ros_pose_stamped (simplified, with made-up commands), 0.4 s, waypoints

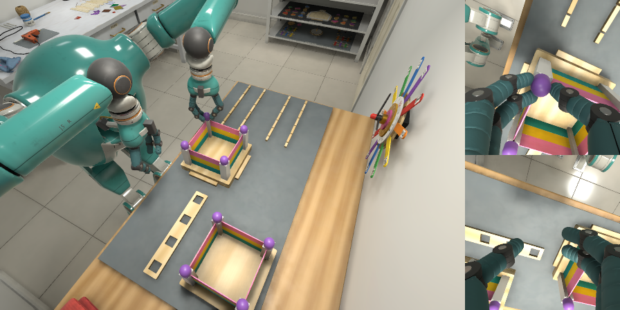R 393 -98 172, 0 0 -100, -44 90 0, 44, tips 0 -31 145, 12 30 147, -12 30 147. L 395 143 130, -1 -1 -100, 90 43 -2, 14, tips 0 16 146, 12 -18 147, -12 -13 147. Camera 774 -295 651, -34 51 -79, 85 52 -3
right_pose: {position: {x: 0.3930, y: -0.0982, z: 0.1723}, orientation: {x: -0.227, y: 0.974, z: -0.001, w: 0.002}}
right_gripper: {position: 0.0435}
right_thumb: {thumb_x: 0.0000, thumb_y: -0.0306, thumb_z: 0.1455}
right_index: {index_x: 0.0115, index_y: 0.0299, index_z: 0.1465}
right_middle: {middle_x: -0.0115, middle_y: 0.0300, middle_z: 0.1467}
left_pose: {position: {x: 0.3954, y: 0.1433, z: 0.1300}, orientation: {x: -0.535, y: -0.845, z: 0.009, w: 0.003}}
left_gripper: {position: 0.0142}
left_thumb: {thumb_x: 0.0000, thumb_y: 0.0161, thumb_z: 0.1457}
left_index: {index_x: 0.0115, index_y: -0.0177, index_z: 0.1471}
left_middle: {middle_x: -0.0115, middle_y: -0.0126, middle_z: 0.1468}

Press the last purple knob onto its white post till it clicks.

right_pose: {position: {x: 0.3931, y: -0.0982, z: 0.1722}, orientation: {x: -0.227, y: 0.974, z: -0.001, w: 0.002}}
right_thumb: {thumb_x: 0.0000, thumb_y: -0.0307, thumb_z: 0.1454}
right_index: {index_x: 0.0115, index_y: 0.0301, index_z: 0.1465}
right_middle: {middle_x: -0.0115, middle_y: 0.0305, middle_z: 0.1466}
left_pose: {position: {x: 0.3955, y: 0.1434, z: 0.1279}, orientation: {x: -0.534, y: -0.845, z: 0.009, w: 0.003}}
left_gripper: {position: 0.0004}
left_thumb: {thumb_x: 0.0000, thumb_y: 0.0157, thumb_z: 0.1453}
left_index: {index_x: 0.0115, index_y: -0.0171, index_z: 0.1465}
left_middle: {middle_x: -0.0115, middle_y: -0.0125, middle_z: 0.1463}
